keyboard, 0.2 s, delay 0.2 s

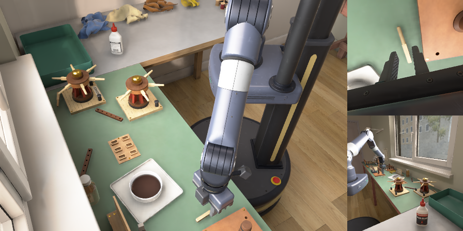R 105 787 411, 0 100 0, 55 0 -83, 28. Base. Camera 833, 0 72 70, 100 -1 0

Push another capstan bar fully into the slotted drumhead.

> f14
